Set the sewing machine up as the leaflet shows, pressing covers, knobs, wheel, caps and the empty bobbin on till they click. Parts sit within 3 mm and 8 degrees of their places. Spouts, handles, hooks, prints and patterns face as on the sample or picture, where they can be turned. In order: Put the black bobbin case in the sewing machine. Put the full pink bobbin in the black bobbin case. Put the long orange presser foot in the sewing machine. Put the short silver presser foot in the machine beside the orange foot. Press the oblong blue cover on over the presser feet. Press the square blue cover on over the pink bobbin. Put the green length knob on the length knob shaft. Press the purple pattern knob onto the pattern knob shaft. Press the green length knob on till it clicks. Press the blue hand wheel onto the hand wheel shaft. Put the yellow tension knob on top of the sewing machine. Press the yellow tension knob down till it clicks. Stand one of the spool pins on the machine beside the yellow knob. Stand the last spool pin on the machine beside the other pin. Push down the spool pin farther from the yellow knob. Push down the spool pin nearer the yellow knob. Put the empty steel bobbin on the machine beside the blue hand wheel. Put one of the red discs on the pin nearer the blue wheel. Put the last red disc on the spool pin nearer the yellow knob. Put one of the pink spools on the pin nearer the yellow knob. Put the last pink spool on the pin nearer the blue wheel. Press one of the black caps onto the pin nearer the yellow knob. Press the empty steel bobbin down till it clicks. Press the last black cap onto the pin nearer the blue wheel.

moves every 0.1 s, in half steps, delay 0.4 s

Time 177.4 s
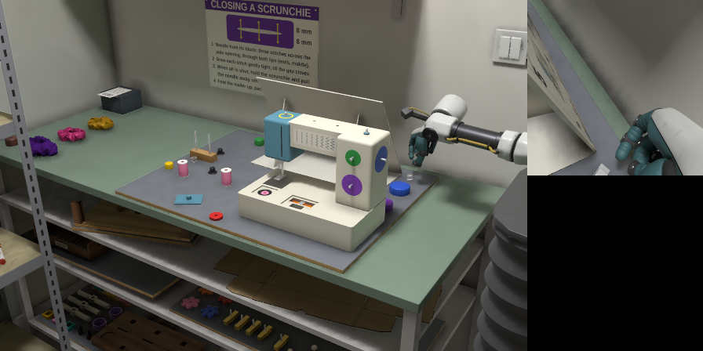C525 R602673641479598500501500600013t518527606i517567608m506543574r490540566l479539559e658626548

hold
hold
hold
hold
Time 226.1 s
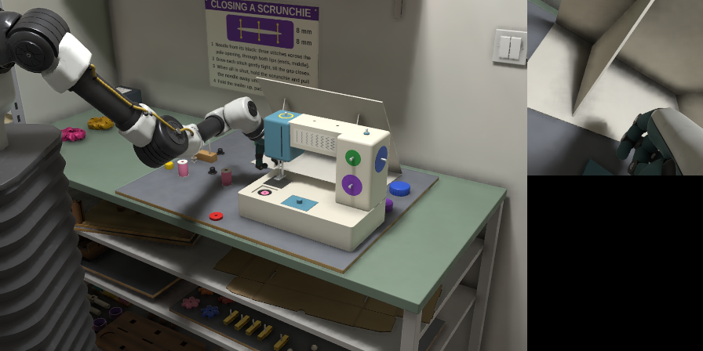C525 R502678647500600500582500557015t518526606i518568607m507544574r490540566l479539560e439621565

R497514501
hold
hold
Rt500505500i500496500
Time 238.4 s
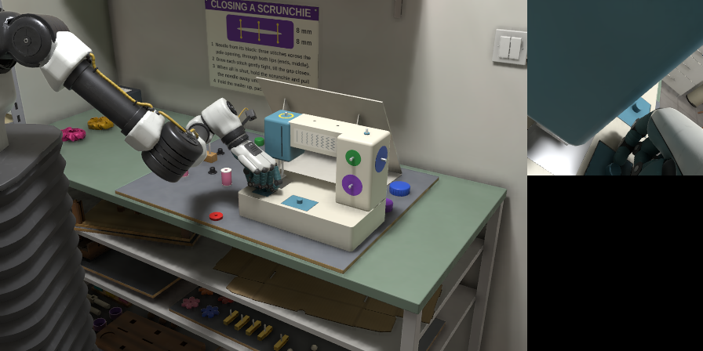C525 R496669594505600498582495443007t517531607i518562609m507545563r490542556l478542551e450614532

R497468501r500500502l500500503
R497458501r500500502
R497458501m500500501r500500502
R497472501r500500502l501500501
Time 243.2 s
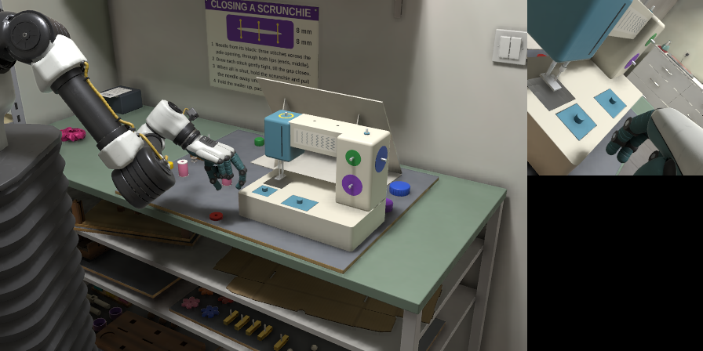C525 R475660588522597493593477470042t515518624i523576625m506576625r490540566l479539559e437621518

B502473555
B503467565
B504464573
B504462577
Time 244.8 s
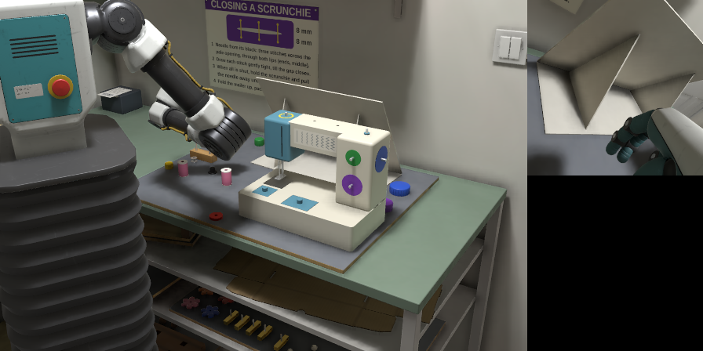C525 R471660656522597505595477521042t515518624i523576625m506576625r490540566l479539559e473622577

hold
hold
hold
hold
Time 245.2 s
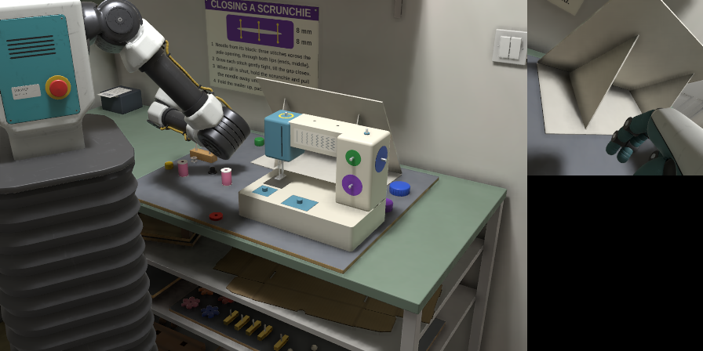C525 R471660655523597505595477521042t515518624i523576625m506576625r490540566l479539559e474621577

R499506517500496500500
R505516537497494501500
R511528567495488502500
R515534586494484504500
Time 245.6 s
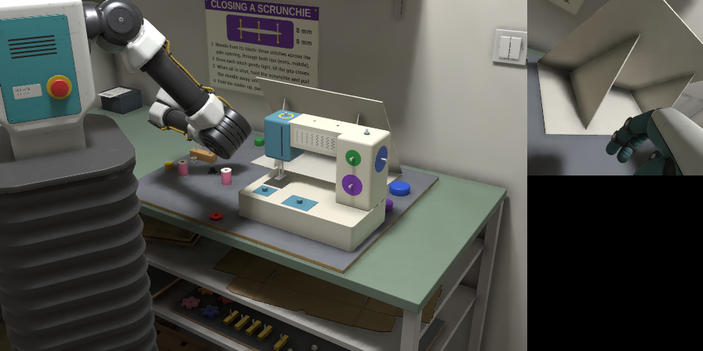C525 R471660656522597505595477521042t515518624i523576625m506576625r490540566l479539559e474621577

R519536602494480504500
R521534607494476504500
R522530609493474506500
R522526609492472507500
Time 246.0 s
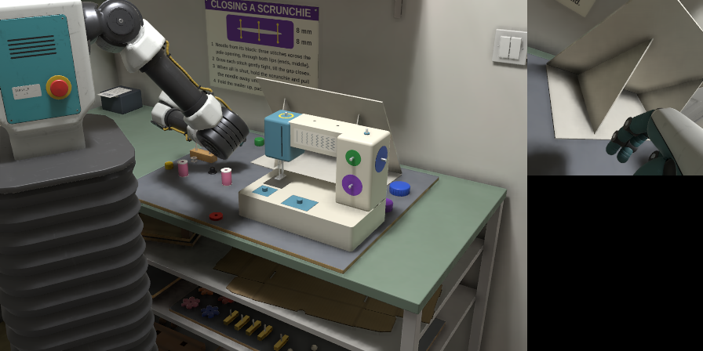C525 R472663662521598504594478525042t515518624i523576625m506576625r490540566l479539559e472623580

R525516611493470510500
R528508610493468510500
R534498611495466511500
R537490606496464514500
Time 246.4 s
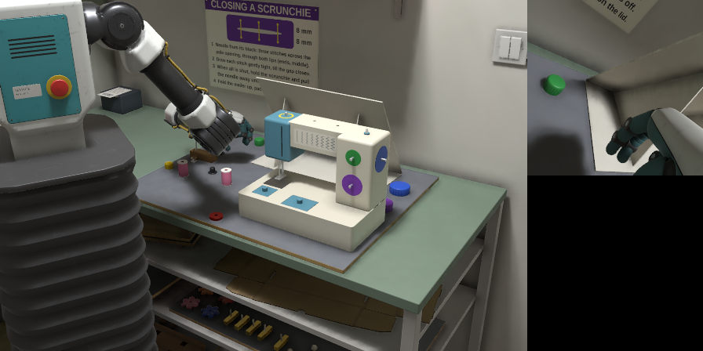C525 R476670681518598502590483539042t515518624i523576625m506576625r490540566l479539559e466625592

R541476592498464514500
R541468577500466513500
R535470552502472510500
R525476532503480508500
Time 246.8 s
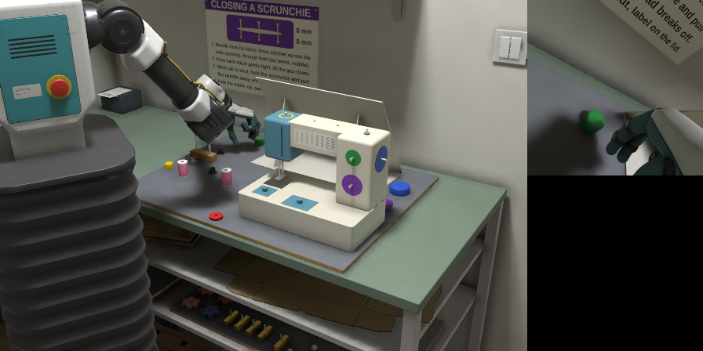C525 R482673705510600499580493560042t515518624i523576625m506576625r490540566l479539559e461621610

R511484514502488505500
R503490504
hold
hold
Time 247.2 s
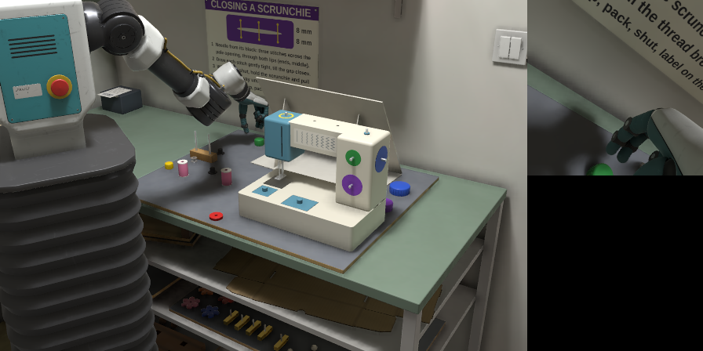C525 R489670717502600499568499574042t515518624i523576625m506576625r490540566l479539559e461615618

hold
hold
hold
R500494496
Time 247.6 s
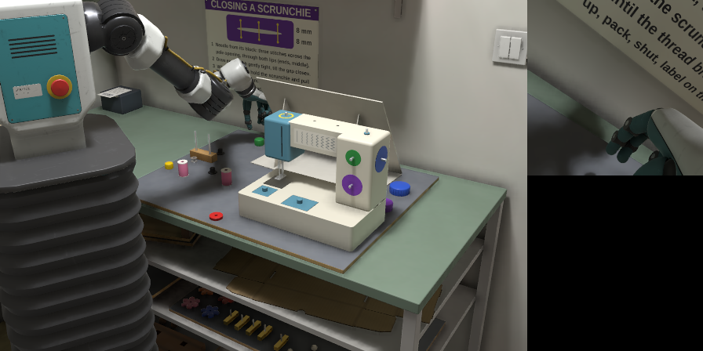C525 R490668720499600500564500577042t515518624i523576625m506576625r490540566l479539559e462613620

R501494494
hold
hold
hold
hold
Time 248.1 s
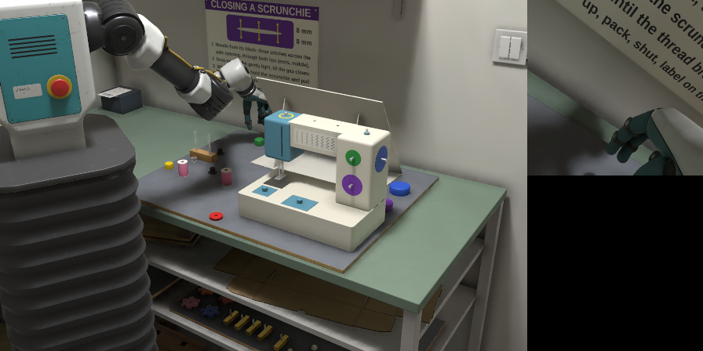C525 R490668719500600500564500577042t515518624i523576625m506576625r490540566l479539559e462613620

hold
hold
hold
hold
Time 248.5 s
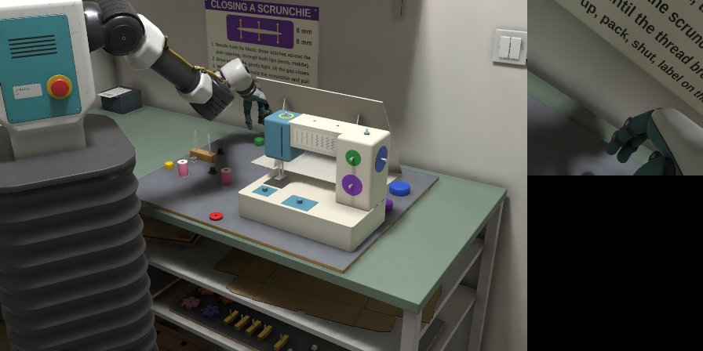C525 R491668719500600500564500577042t515518624i523576625m506576625r490540566l479539559e463613619

hold
hold
hold
hold
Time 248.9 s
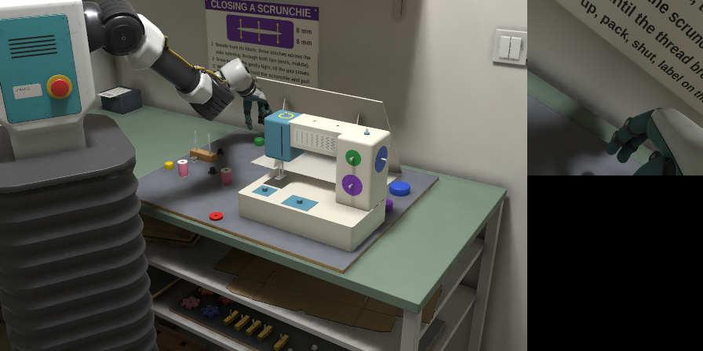C525 R491668719500600500564500577042t515518624i523576625m506576625r490540566l479539559e463613619

hold
hold
hold
hold
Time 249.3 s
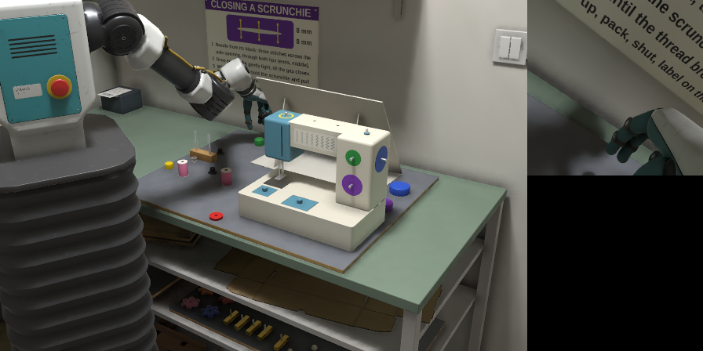C525 R491668719500600500564500577042t515518624i523576625m506576625r490540566l479539559e463613619

hold
hold
hold
hold
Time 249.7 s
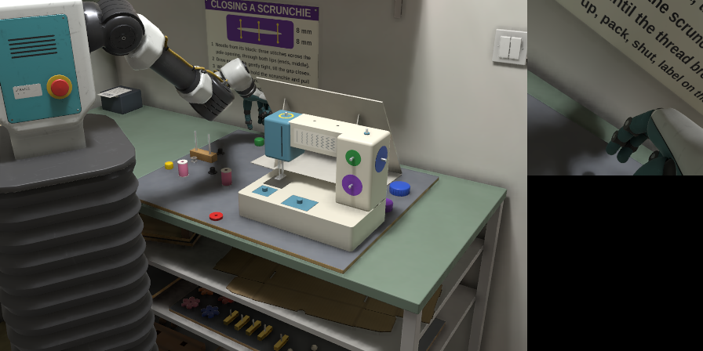C525 R491668719500600500564500577042t515518624i523576625m506576625r490540566l479539559e463613619

hold
R501510494
R505524489
R509540486
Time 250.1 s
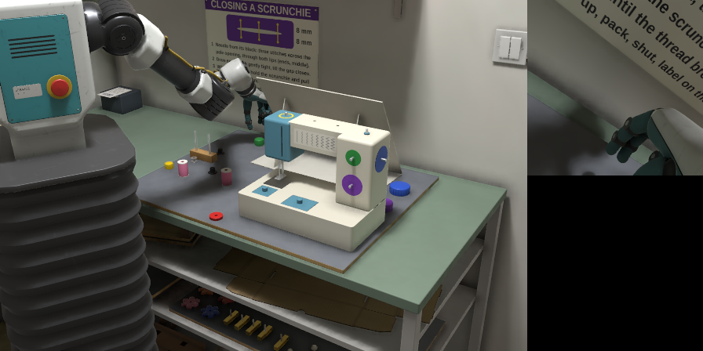C525 R491668719500600500564500577042t515518624i523576625m506576625r490540566l479539559e463613619

R510542489499500497500
R506538492
R501530494
R500522496
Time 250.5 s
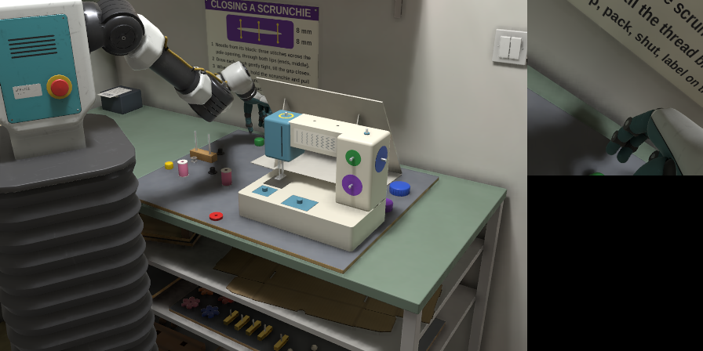C525 R491671718500600500564500577042t515518624i523576625m506576625r490540566l479539559e462613619

R497520496
R497512496
hold
hold
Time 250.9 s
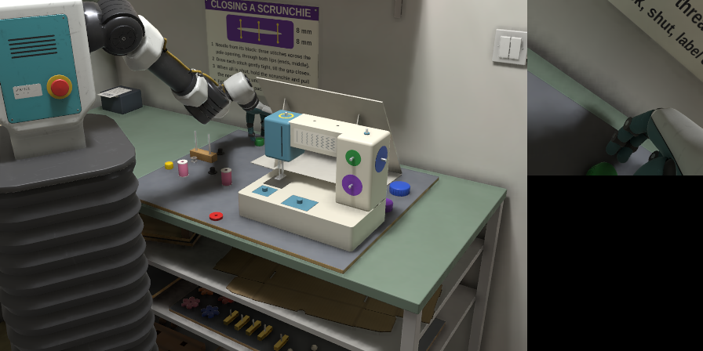C525 R493679717501600499564500577042t515518624i523576625m506576625r490540566l479539559e459615620

Rt500505500i500495500m500496500
hold
Rt500505500i500495500m500496500
Rt500504500i500495500m500496500
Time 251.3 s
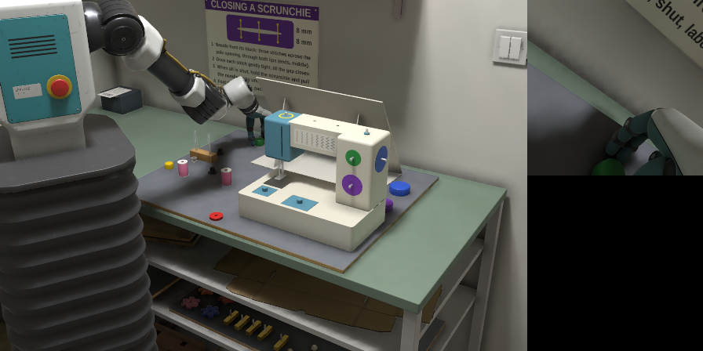C525 R493681717501600499564500577042t515518624i523576625m506576625r490540566l479539559e457615621

Rt500504500i500495500m500496500
Rt500504500i500495500m500496500
Rt500504500i500495500m500496500
Rt500499500i500501500m500496500
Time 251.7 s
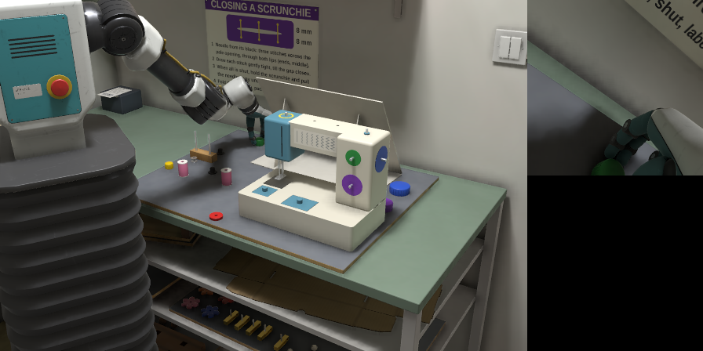C525 R493681717501600499564500577033t515523624i523571625m506571625r490540566l479539559e457615621

Rt500507498i500497499m500498499
Rt501518495i499492498m500494498r500501498l500500498
Rt502522493i499490497m500493497r500500497
Rt502520494m500492497r500500497l501500497
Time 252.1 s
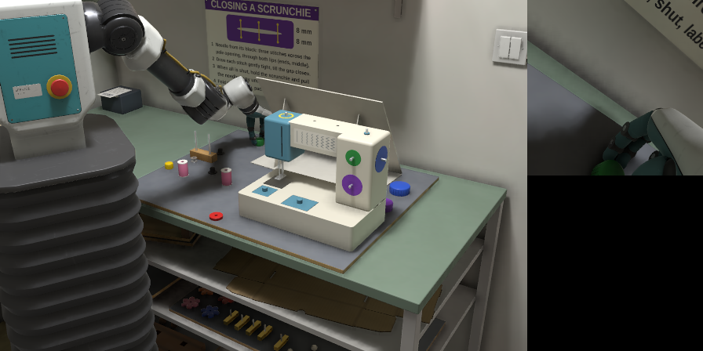C525 R493681717501600499564500577027t515525625i524566626m506567625r490540566l479539559e457615621

R497494496i498489497m500491497r500500497
R499482497r500500497l501500498
R498466499r500500497l500500498
R495452502
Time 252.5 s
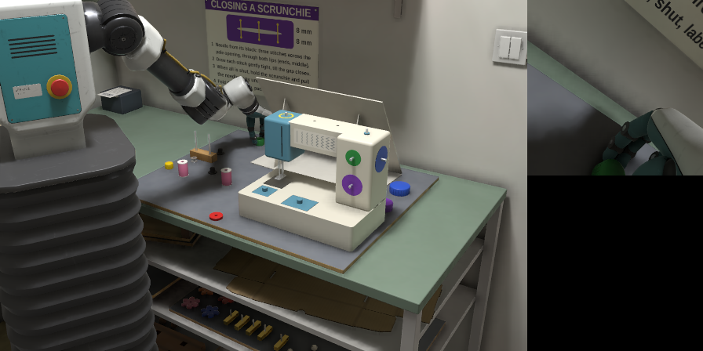C525 R493681717501600499564500577024t515528624i524566625m506567625r490540563l479539557e457615621

R490446502r500500497l500500498
R487442505
R488444507
R489464506r499501498l500501499
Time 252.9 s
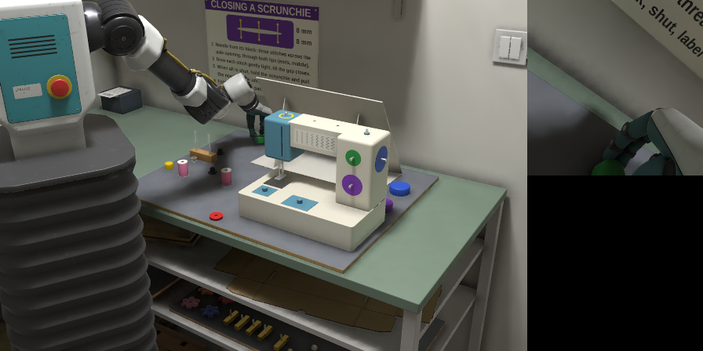C525 R493678717501600500564500577024t515528624i524566625m506567625r490540560l479539555e459615620

hold
R496494498
Rr500501499l500501499
hold
